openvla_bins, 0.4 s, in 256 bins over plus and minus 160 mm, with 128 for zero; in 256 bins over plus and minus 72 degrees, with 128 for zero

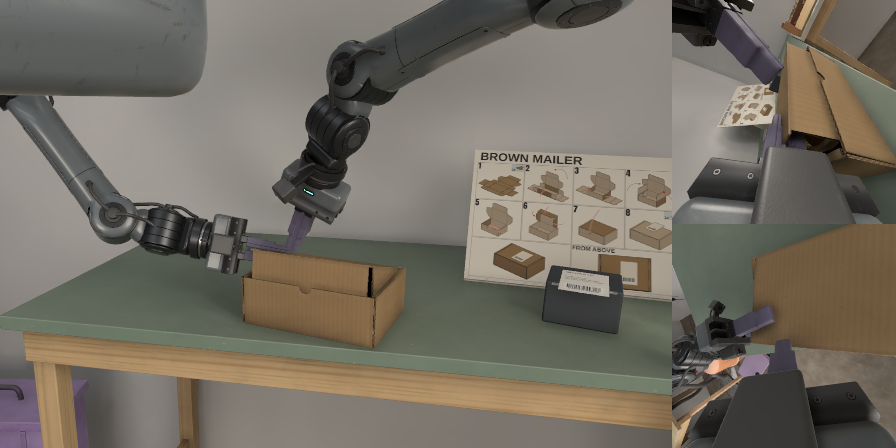R -64 25 861, -32 76 56, 87 47 -14, 0. L -90 52 927, 98 19 0, -19 98 -1, 9. Base. Camera 376, 2 -97 -23

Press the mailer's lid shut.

151 137 148 118 130 125 0 128 124 127 128 128 128 77 128 128 128
